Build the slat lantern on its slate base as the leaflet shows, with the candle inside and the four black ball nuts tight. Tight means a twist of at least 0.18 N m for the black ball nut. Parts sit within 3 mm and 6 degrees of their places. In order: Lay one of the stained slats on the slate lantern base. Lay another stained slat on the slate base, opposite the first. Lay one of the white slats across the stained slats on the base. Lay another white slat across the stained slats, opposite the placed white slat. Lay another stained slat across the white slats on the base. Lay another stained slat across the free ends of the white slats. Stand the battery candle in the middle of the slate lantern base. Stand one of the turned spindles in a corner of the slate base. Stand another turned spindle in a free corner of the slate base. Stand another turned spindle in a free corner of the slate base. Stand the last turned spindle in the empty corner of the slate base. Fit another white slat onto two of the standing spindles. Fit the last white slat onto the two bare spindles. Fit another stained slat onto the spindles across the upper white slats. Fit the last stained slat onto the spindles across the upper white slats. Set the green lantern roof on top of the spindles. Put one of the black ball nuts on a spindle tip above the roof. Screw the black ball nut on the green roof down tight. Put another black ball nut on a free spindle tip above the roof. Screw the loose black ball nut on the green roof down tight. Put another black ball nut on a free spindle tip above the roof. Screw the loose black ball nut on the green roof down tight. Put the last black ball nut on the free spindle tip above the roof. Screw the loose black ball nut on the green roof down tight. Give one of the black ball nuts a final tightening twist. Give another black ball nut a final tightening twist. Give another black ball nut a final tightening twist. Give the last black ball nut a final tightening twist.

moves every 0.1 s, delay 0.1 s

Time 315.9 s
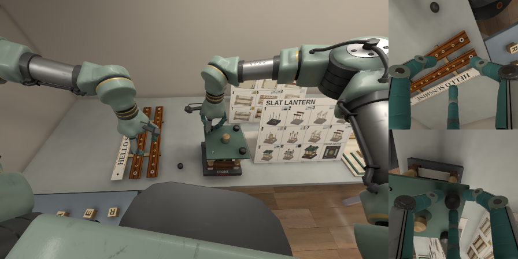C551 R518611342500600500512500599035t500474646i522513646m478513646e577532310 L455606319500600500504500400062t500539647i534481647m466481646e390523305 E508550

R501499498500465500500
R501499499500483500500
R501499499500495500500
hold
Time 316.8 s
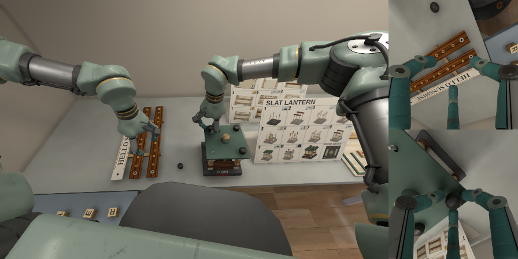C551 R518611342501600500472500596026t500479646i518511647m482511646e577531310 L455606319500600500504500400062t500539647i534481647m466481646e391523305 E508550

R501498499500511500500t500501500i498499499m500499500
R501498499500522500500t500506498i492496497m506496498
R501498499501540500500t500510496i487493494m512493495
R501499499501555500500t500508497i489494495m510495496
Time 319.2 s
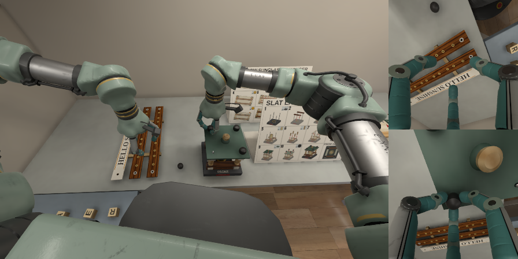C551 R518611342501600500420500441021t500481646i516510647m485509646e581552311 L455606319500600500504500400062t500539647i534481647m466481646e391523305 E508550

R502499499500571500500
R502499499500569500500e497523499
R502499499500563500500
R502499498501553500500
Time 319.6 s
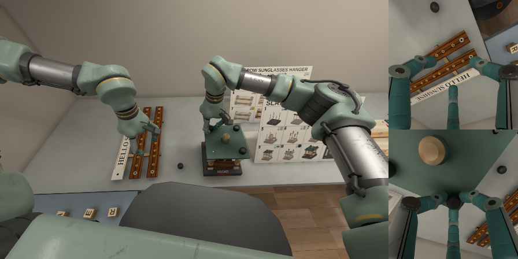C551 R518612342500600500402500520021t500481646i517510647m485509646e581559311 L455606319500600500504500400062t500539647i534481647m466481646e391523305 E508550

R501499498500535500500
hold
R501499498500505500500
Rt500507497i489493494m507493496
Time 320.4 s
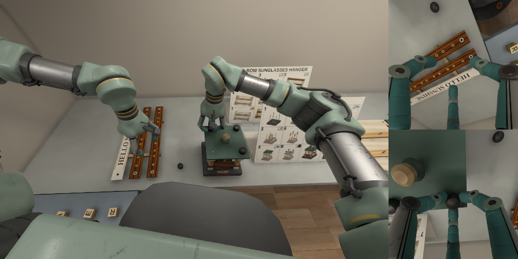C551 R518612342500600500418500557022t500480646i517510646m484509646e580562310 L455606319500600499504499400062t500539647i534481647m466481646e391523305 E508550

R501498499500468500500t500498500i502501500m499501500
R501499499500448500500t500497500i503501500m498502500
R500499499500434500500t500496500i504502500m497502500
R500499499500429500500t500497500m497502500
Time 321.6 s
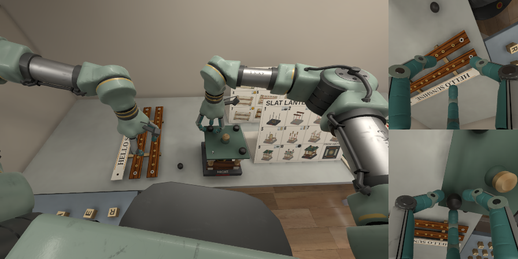C551 R518612342501600500487500401035t500475646i522513647m478513647e580546311 L455606319500600500504500400062t500539647i534481647m466481646e391523305 E508550

R501498498500427500500e497490500
R501498499500427500500
R501499499500428500500
R501499499500428500500
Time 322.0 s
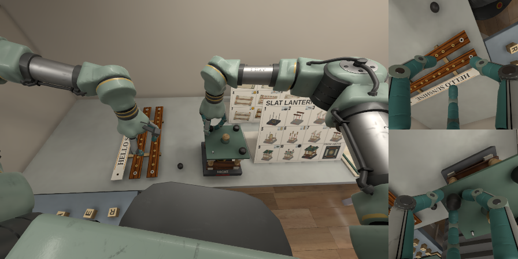C551 R518612342501600500568500427035t500474646i522513647m478513647e580541311 L455606319500600500504500400062t500539647i534481647m466481646e390523305 E508550

R501498499500428500500
R501498498499428500500
R501498499499428500500
R501499499499427500500
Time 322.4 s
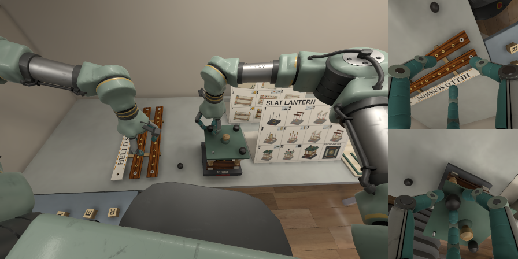C551 R518611342501600500600499504035t500474646i522513647m478513647e579537311 L455606319500600500504500400062t500539647i534481647m466481646e391523305 E508550

R501499499500427501500
R501499498500427501500
R501499498500428501500
R501498498500429500500
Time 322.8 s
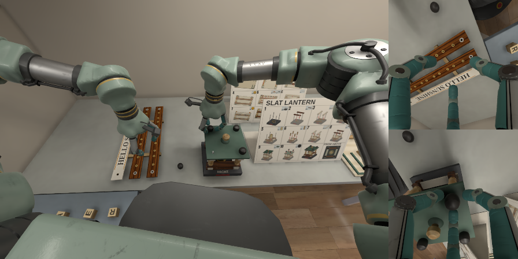C551 R518612342500600500561500580035t500474646i522513647m478513647e578534310 L455606319500600500504500400062t500539647i534481647m466481646e391523305 E508550

R500498499500435500500
R500499499500445500500
R501499499500465500500
R501499499500483500500
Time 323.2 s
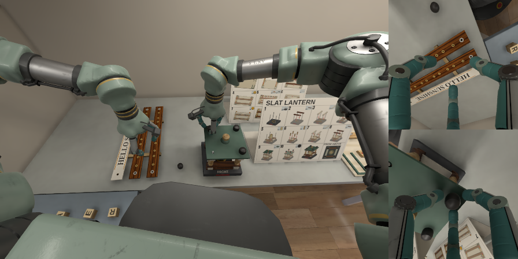C551 R518612343500600500480500598035t500474646i522513647m478513647e577531310 L455606319500600500504500400062t500539647i534481647m466481646e391523305 E508550

hold
hold
hold
R501498498500501500500t500503501i496497500m504497500
Rt500511501i495497500m505497500
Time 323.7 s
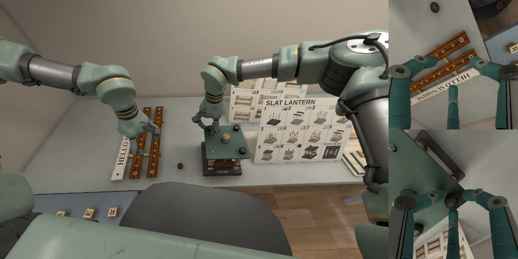C551 R518612343500600500471500596035t500474646i522513647m478513647e577531310 L455606319500600500504500400062t500539647i534481647m466481646e391523305 E508550

R501499498500502500500t500510500
R501499499500503500500t500506500i495497500m505497500
R501499500500510500500i497499499
R501499500500520500500t500510495i490494495m510494495
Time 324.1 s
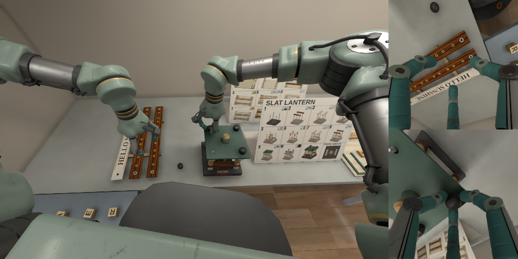C551 R518612342500600500474500597024t500480648i518510647m482510647e577531310 L455606319500600500504500400062t500539647i534481647m466481646e390523305 E508550

R501499500500538500500t500518491i482490489m517490489
R501499499501553500500t500520490i479489488m519488488e503509501
R501498499501563500500i480489488
R501498500501566500500t500521489i478488486m520487487
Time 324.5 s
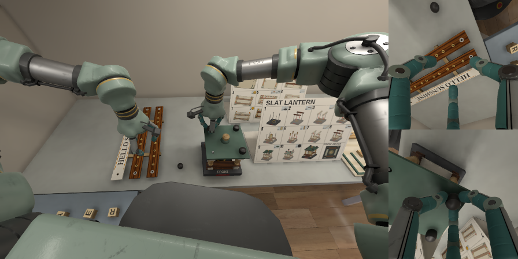C551 R518612342501600499511501599020t500482647i516509646m485509646e577532310 L455606319500600500504500400062t500539647i534481647m466481646e390523305 E508550

R501498500501567500500i478487486
R500498500501567500500
R501498500501568500500m521487486
R501498500501568500500i478486486m522487486
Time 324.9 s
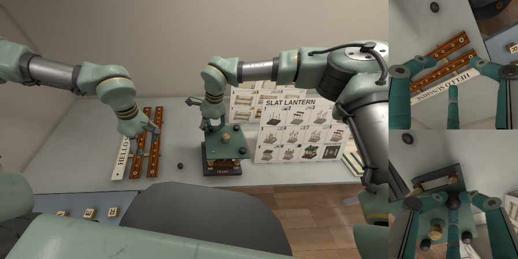C551 R518612342500600500585500553020t500482647i516509646m484509646e578536311 L455606319500600500504500400062t500539647i534481647m466481646e391523305 E508550

R501498500501567500500t500521489i477486485
R501498500501567500500m522486485
R501498500501567500500e501515502
R501498500500567500500
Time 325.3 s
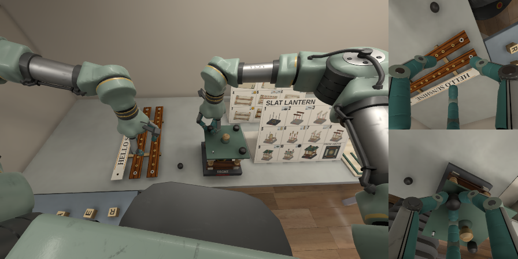C551 R518612342500600500597500476020t500482647i516509646m484509646e579539311 L455606319500600500504500400062t500539647i534481647m466481646e391523305 E508550

R501498500500567500500
R501498499501567500500
R501498499501567499500
R501498499501567499500
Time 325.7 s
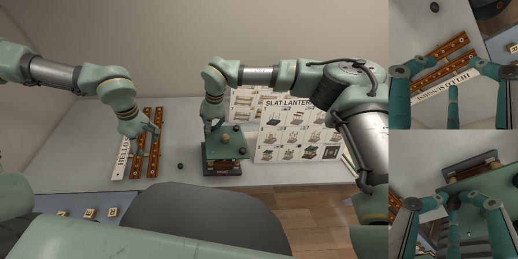C551 R518612342500600500550500413020t500483647i516510646m484510646e580544311 L455607319500600499504499400062t500539647i534481647m466481646e391523305 E508550

R501498499500567500500
R501498499500567500500
R501498499500567500500
R501498499501566500500
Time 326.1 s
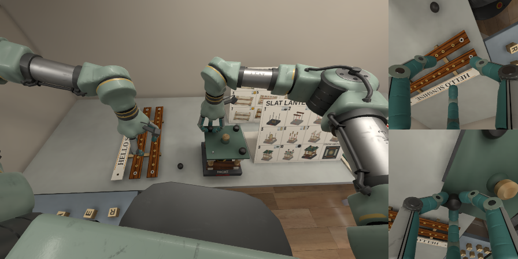C551 R518612342500600500472500404020t500483647i516510646m484510646e581548311 L455607319500600500504500400062t500539647i534481647m466481646e391523305 E508550

R500498499501560500500
R501498499501552500500
R501498499500542500500
R501498499500534500500t500521489i475486484m520483485
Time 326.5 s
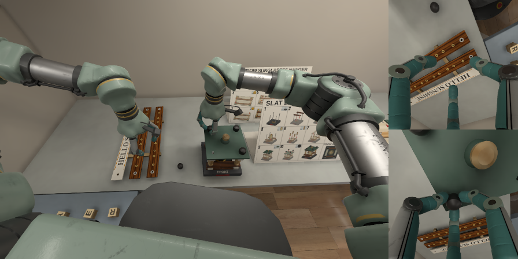C551 R518612342500600500417501445020t500483647i517509646m486511646e581552311 L455607319500600500504500400062t500539647i534481647m466481646e391523305 E508550

R501498499500529500500
R501498498500527500500
R501498498500526500500m518482486
R501498498500525500500
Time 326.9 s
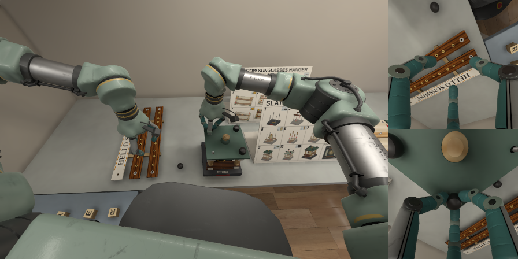C551 R518612342501600500403501478020t500483647i518508646m487511645e581554311 L455607319500600500504500400062t500539647i534481647m466481646e391523305 E508550

R500498499500520500500i473488484m518480486
R500497499501515500500
R500497499501511500500t501521489i472492484m516478486
R501497499501510500500
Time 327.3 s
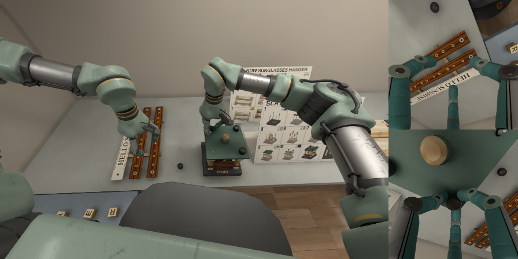C551 R518612342501600500400501500020t500482647i518505646m488513645e580556311 L455607319500600500504500400062t500539647i534481647m466481646e390523305 E508550

R501497499500509501500t501521489i472494485m515477486
R501497499500509501500
R501497499500509500500t501521489m514476486
R501497499500509500500
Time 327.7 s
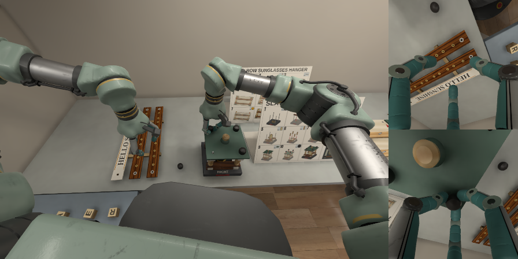C551 R518612342500600500401500511020t500482647i518506646m487513645e581557311 L455607319500600500504500400062t500539647i534481647m466481646e390523305 E508550

R500498499500509500500t501521489i472495485m513475486
R500498499500509500500
R501498499501509500500
R501497500501510500500t501521489i472496485m514475486
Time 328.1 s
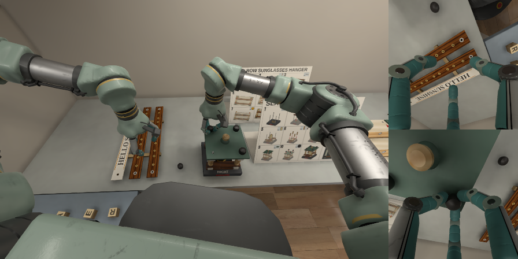C551 R518612342501600500402501520020t500482647i517506646m486511646e580557311 L455607319500600500504500400062t500539647i534481647m466481646e390523305 E508550

R501497500500510500500
R501499499500500500500t501521489m514474485
Rt501521489
Rt501521489
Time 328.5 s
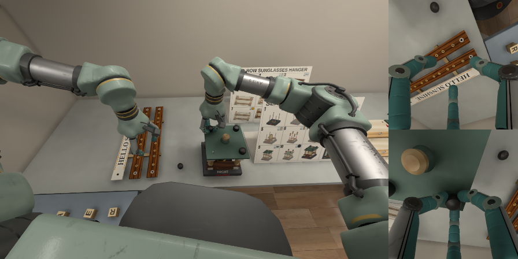C551 R518612342501600500404501526020t500482647i516507646m485510646e581558311 L455607319500600500504500400062t500539647i534481647m466481646e391523305 E508550

Rt501521489
Rt501521489
Rt501520489i475493485m517477485
R499498500t501508496i487496494m508499497 L492497496500497500500
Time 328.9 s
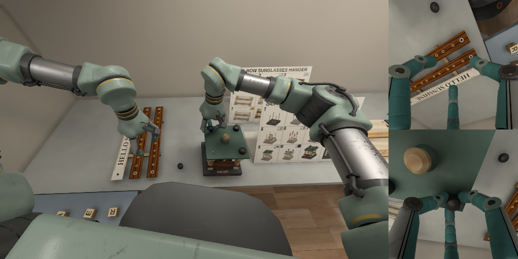C551 R518613342501600499403501525018t500485646i515510646m486489639e581558311 L455607319500600500504500400062t500539647i534481647m466481646e390523305 E508550

R498497502t500496501i502497500m494517508 L477494492500492500500
R498488503t500494501i503498500m491518508 L460495487501486500500e462514466
R498474502t500494501i504498500m490518508 L448498483501482500500e450525453
R494467495500491501500t500495501i502500499m493512504 L448502481500482500500e453534452
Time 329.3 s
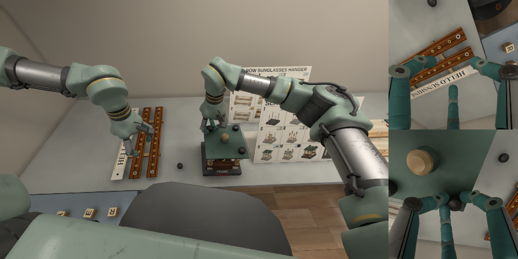C551 R518611342500600500403500525022t500481646i519510647m483499644e580555311 L446605316500600500515500401062t500539647i534481647m466481646e379527294 E508550

R488469489500478501500t500491500i507504500m493512502 L457502483500485500500e464530458
R482479483500465500500t500491500 L474501488500490501500
R478489481500457500500 L489500494
R476494481500453500500 L498499498
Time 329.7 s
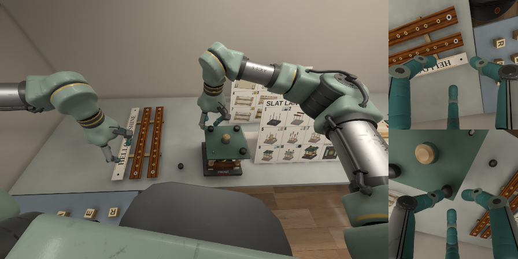C551 R514601339500600500400500498039t500472647i524513646m476513646e578548312 L433607312501600500531500405062t500539647i534481647m466481646e370536283 E508550

R474498480500451500500i501501500
R473498480500451500500
R472499478500451500500
R473501479500451500500
